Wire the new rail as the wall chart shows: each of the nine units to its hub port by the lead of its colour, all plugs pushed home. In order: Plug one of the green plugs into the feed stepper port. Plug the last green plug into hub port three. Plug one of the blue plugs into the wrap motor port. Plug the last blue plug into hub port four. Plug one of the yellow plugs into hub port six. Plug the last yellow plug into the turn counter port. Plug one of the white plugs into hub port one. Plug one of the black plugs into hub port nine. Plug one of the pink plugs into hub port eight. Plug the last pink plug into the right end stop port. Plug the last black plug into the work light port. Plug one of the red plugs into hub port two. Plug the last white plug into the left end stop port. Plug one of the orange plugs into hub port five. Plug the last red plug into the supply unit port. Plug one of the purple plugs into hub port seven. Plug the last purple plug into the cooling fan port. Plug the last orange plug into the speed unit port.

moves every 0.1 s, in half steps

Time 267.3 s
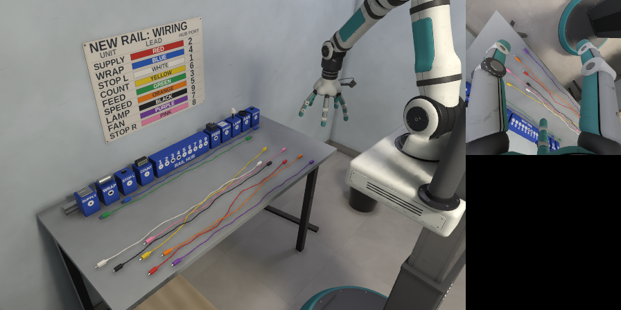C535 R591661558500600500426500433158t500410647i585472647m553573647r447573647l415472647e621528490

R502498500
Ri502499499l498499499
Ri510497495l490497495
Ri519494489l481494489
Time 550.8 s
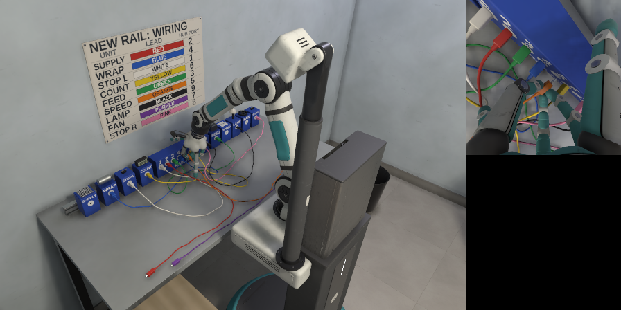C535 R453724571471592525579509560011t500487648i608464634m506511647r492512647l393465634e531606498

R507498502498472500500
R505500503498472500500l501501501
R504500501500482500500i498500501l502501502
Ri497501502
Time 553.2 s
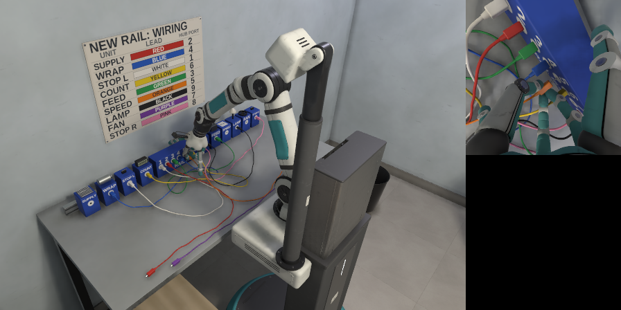C535 R453725572467593518565509575011t500487648i603467637m506511647r492511646l393465634e531606501

R499500504
R499498504
R499498502
hold
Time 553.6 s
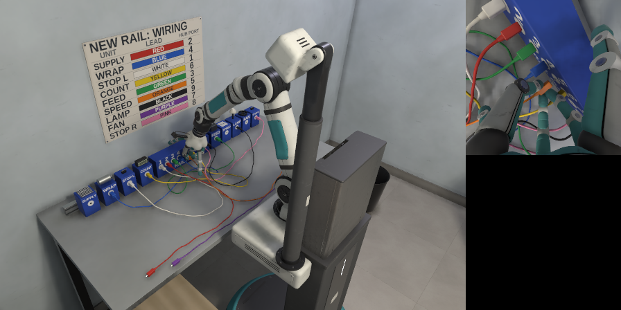C535 R452725572467593518565509575011t500486648i603467637m506511647r492511646l393465634e530607501

hold
hold
R500496502
R499494502
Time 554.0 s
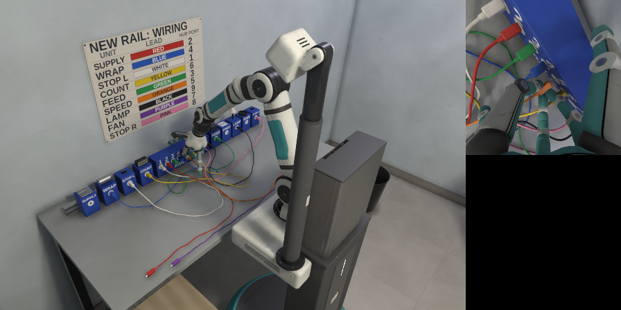C535 R452725572467593518565509575011t500486648i603467637m506511647r491511646l393465634e530607501

R499494502
R499494502
hold
hold
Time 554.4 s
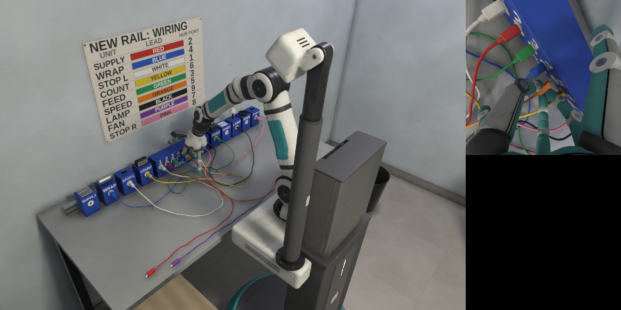C535 R452724572467593517565509575011t500486648i603467637m506511647r492511646l393465634e530607501

hold
Rt500512493m496491495r506492495
R500496502t500522486i499500501m490484489r511485489l501501500
R499496504t500530477i496501503m485477481r516478482l503501502
R498496507t500531476i495502504m485477480r516478481l504502503
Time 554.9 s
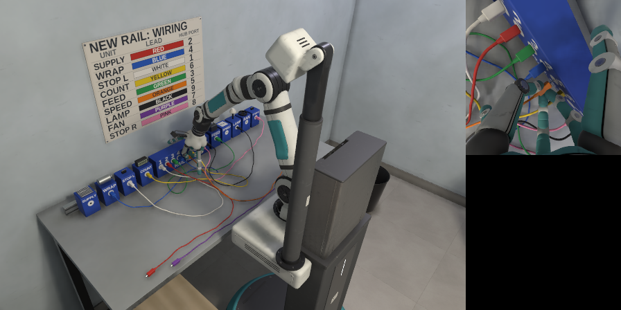C535 R452724573467593517565509575008t500488647i602467637m504510646r492510646l396466637e530607502

R496498509t500530476i494502504l503501502
R494498510i493502504
R494498510i493502504l499500499
R492496510i494502503
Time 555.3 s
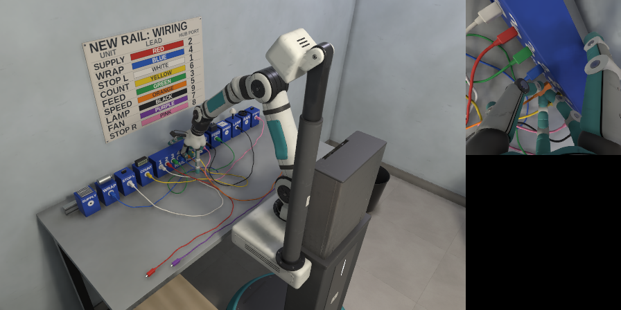C535 R451724573467593517565509576007t500488646i596469642m504510646r492510646l403468642e529608503

R491496513i495502503m487477481l497499498
R491496515
R490498517
R490498517
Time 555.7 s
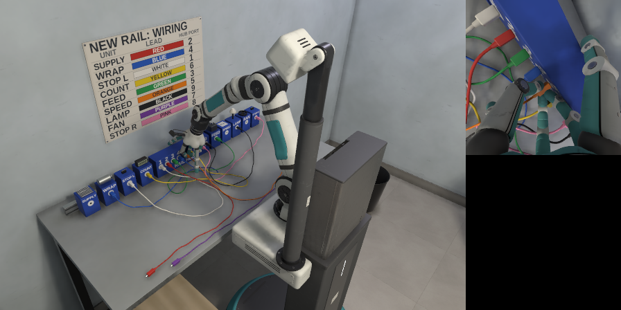C535 R450724574467593517565509575007t500488646i591471644m503510645r491509646l402468642e528608503

R489498515
hold
hold
hold
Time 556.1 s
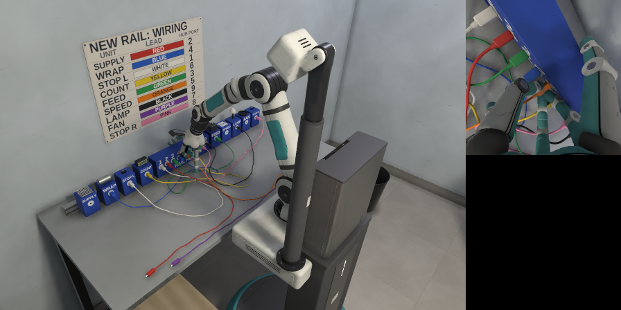C535 R450724575467593517565509575007t500488646i591471645m502510645r491509646l402468641e528608504

R500500502500500500500
hold
R499500504
hold
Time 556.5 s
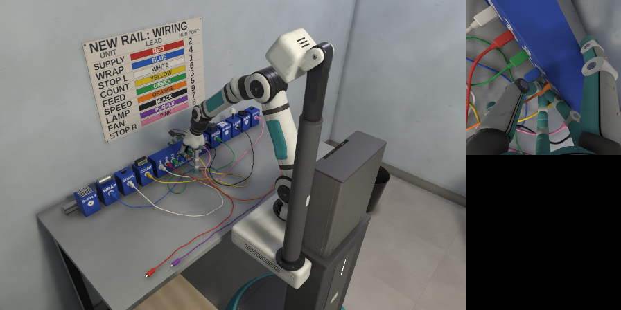C535 R450724574467593517566509575007t500488646i591471645m503510646r492509646l402468641e528608503

R502498500
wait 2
Rm488477481r516479481
Rm489477481r515479481
Rm488477480
hold
Rm489477481
Rr514479482
R500498502t500519488i499500500m494485490r508487490l499500499
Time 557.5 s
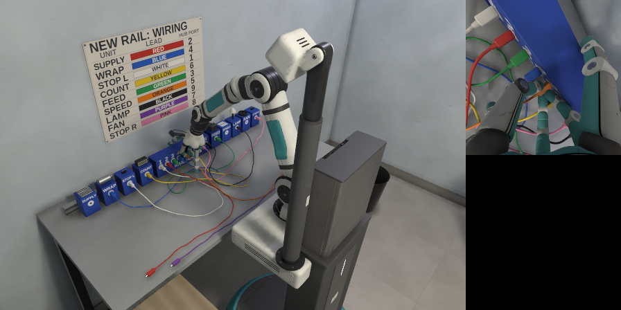C535 R450724574467593517566509575007t500488646i591471644m504510646r492509646l402468641e528608503

R497498511t500503498i499500500m501497498r499498498l499500500
R494496516t500499500i500500501m503500500r498500500
R493498514i501500500m503501500r499501500
Rt500500499i500501500
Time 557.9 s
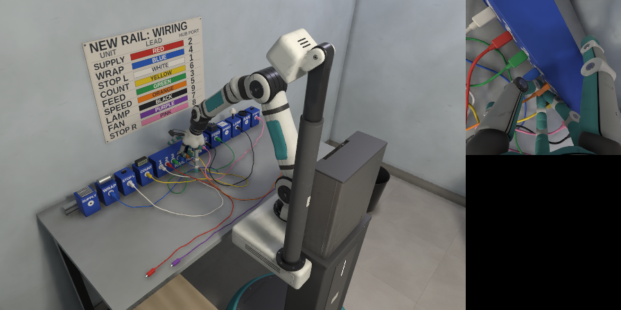C535 R449724575467593518566509575011t500485647i592471645m500510645r488509646l402469641e528608503

R495498512i499500500m506502501r501502500l501500501
Rt500498499m509505502r501505500
Rt500496499i510496494m512509502r500507500l494498495
Rt500496499i513495492m514511503r500508500l489496492
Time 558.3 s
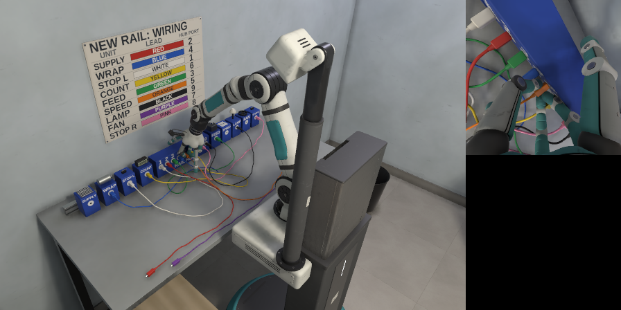C535 R449724575467593518566509574014t500483646i593470644m498510642r486510645l402468641e528608503

Rt500498500i513495492m518510505r501508501
Ri511496491m521511507r502508502l491497492
Rt500499501i509497493m523512508r503508502l494498495
R495498514t500499501i507498494m525512508r503509502
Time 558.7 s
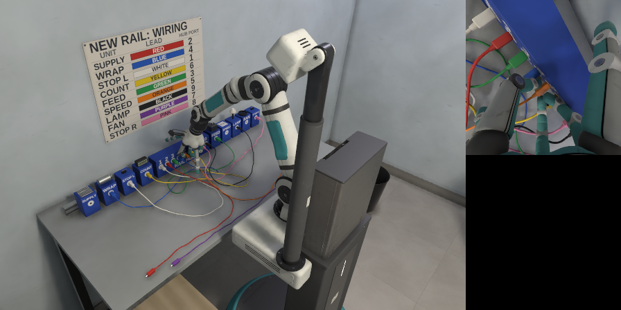C535 R449724575467593518567509574017t500482646i606465635m500512641r486514645l391465632e528608503

R497492513m526513508r503509502l497499498
R498484511t500496501i502499498m528515508r502510502
R500472508m529514507r500509502
R501462498500492500500t500496500m530513506r499510502
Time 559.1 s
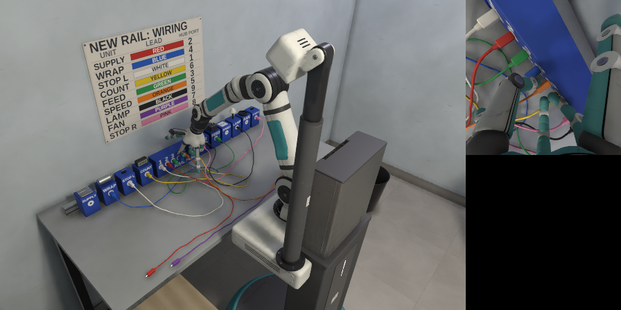C535 R450722574467593518567509574028t500479647i612463630m506520645r488520646l389464630e530607502

R501458479501488498500t500498500i501500499m530511505r498508502
R499462453503484495500m526508504r498501501
R496474423502478493500m519503502r499494500
R496480398502470491500m510498500r499492499
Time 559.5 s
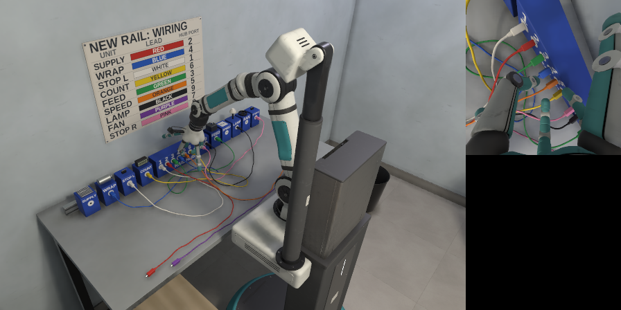C535 R450715567468593517561507579047t500477647i613463629m531529650r487526648l389464631e534603494

R493486380502466489500m486492498
R491490372502464489500m481490497r500497499
R489494369502462489500m482491497
R488498367502462489500m490495498
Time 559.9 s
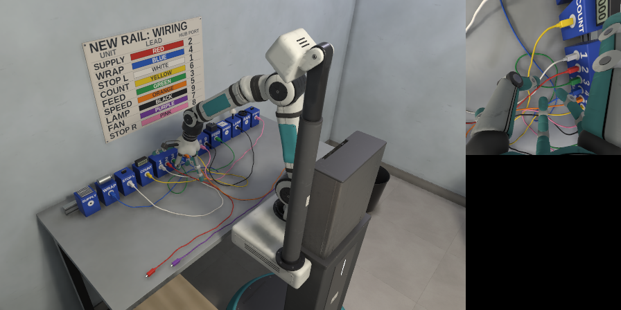C535 R448712536472595511536500593034t500477647i613463629m519520648r486519647l389464631e540601484

R488502367502462489500
R488504367500462490500
R486504367498462492500
R486506367498460492500m499500500
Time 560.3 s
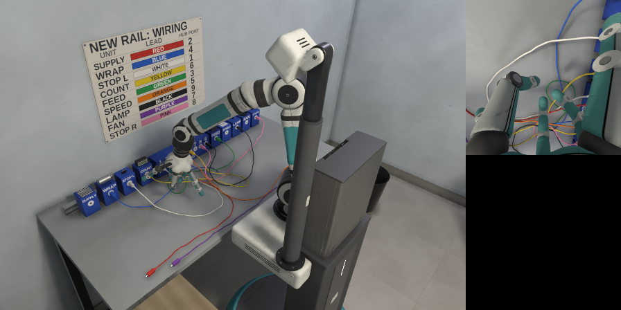C535 R445713510477597506511497599031t500477647i613463629m514518647r486519647l389464631e543600478

R486508367498460492500
R484510368499460494500
R484510368497460495500
R484512368497460495500
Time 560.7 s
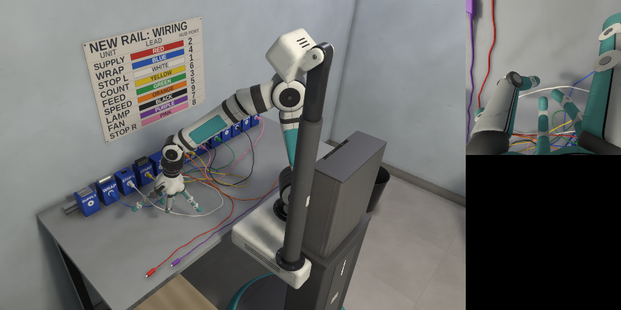C535 R442715481481598500481496598030t500477647i613463629m514519647r486519647l389464631e539600475

R484514368497462495500
R485518372495462495500
R485520380495464497500
R487522394495468497500
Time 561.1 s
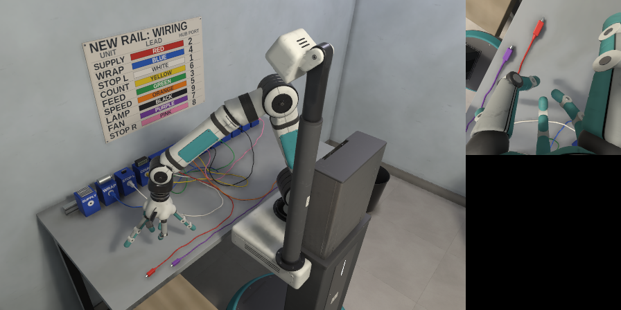C535 R438720449487599494451499587030t500477647i613463629m514519647r486519647l389464631e531602470

R490522410495472497500
R491524430496478499500
R495526454496486501500
R498522474496492501500
